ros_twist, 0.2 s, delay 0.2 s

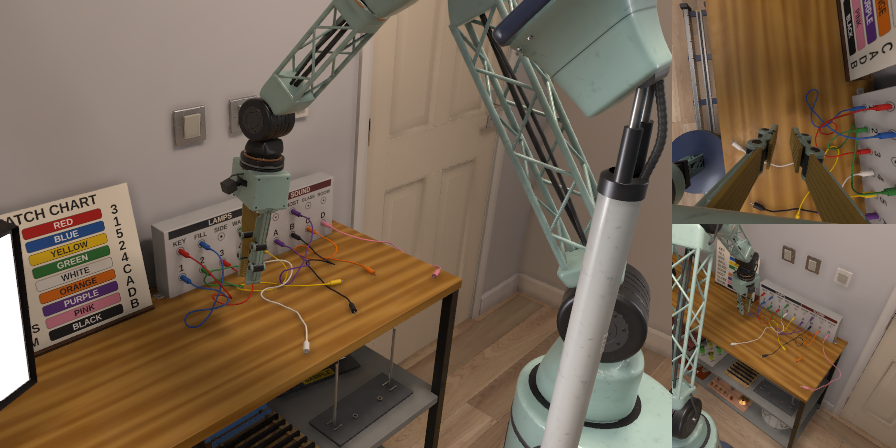R 689 252 154, 5 12 -99, 96 -26 1, 25. Camera -284 1011 849, 62 -66 -43, -71 -70 4

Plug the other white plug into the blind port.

twist: {linear: {x: -0.170, y: -0.038, z: -0.037}, angular: {x: 0.00, y: 0.01, z: 1.46}}
gripper: {position: 0.025}
